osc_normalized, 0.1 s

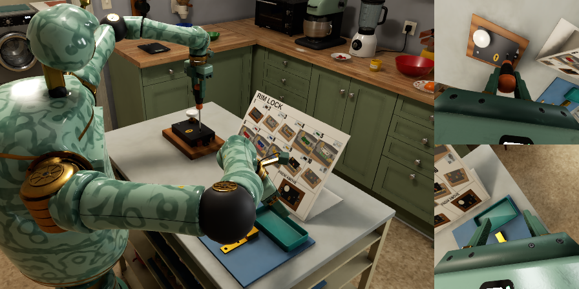R 541 -142 173, 58 1 -81, 0 -100 -1, 70. L 470 465 239, 0 -1 -100, 50 -87 0, 28. Base. Camera 188 -811 797, 23 82 -52, 96 -27 0

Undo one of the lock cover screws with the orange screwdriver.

[0.000, 0.000, 0.000, 0.000, 0.000, 0.000, -0.28, 0.002, 0.000, -0.001, 0.002, 0.004, -0.350, 1.00, 0.000, 0.000, 0.000]
